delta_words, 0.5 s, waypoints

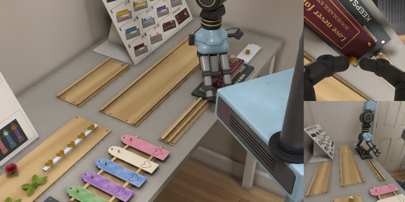R 168 799 1197, 0 100 -4, 18 -4 -98, 15, tips 0 -20 158, 30 123 159, 0 18 160, -30 125 157. Camera 853, 0 60 80, 100 1 0

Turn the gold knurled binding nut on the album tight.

R down 2 ccw 9 close 7t500500500i500502498m500493500r500499501
